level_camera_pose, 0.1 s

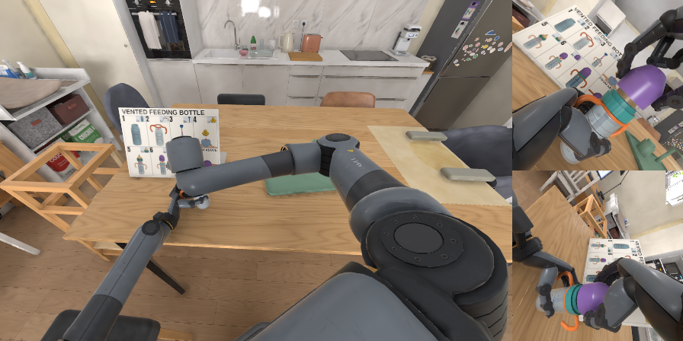R -216 442 431, 21 89 40, -88 0 47, 51, tips 17 13 123, 27 81 125, 6 80 125, -14 43 57. L -207 550 439, 85 12 51, 51 1 -86, 44, tips 17 -16 123, 26 -75 124, 6 -77 125, -15 -78 121. Head -30 45. Camera 618, 0 70 71, 100 0 0
R446611358521589540412500547051t500500500i500500500m500500500r500500500 L448638360585512551551501414044t500500500i500500500m500500500r500500500 E500500

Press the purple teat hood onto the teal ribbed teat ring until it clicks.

R446612358520590538412500547035t503531493i499485498m500484496 L448638360585512551551500414029t503463489i499521495m500512498r498505499
